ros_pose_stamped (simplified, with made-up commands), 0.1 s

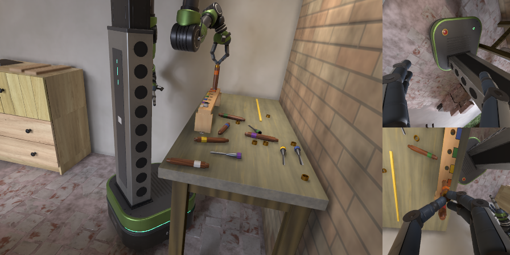R 320 -126 1034, -6 2 -100, -84 53 6, 0, tips 0 -8 144, 12 9 146, -12 8 145. L 139 287 688, -20 -33 -92, -16 -92 36, 126, tips 0 75 145, 12 -74 147, -12 -74 147. Base. Camera -539 -1061 1181, 56 73 -39, 81 -58 8
right_pose: {position: {x: 0.3205, y: -0.1257, z: 1.0342}, orientation: {x: 0.482, y: -0.875, z: -0.022, w: 0.023}}
right_gripper: {position: 0.0000}
right_thumb: {thumb_x: 0.0000, thumb_y: -0.0082, thumb_z: 0.1440}
right_index: {index_x: 0.0115, index_y: 0.0089, index_z: 0.1456}
right_middle: {middle_x: -0.0115, middle_y: 0.0079, middle_z: 0.1454}
left_pose: {position: {x: 0.1390, y: 0.2866, z: 0.6883}, orientation: {x: 0.976, y: -0.097, z: -0.082, w: 0.178}}
left_gripper: {position: 0.1261}
left_thumb: {thumb_x: 0.0000, thumb_y: 0.0752, thumb_z: 0.1454}
left_index: {index_x: 0.0115, index_y: -0.0741, index_z: 0.1465}
left_middle: {middle_x: -0.0115, middle_y: -0.0741, middle_z: 0.1465}
base: {forward: 0.0000, left: 0.0000, turn_left: 0.000}

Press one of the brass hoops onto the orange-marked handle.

right_pose: {position: {x: 0.3204, y: -0.1260, z: 1.0298}, orientation: {x: 0.482, y: -0.875, z: -0.022, w: 0.023}}
right_gripper: {position: 0.0046}
right_thumb: {thumb_x: 0.0000, thumb_y: -0.0117, thumb_z: 0.1460}
right_index: {index_x: 0.0115, index_y: 0.0102, index_z: 0.1469}
right_middle: {middle_x: -0.0115, middle_y: 0.0101, middle_z: 0.1469}
left_pose: {position: {x: 0.1389, y: 0.2866, z: 0.6883}, orientation: {x: 0.976, y: -0.098, z: -0.081, w: 0.178}}
base: {forward: 0.0001, left: 0.0000, turn_left: 0.000}
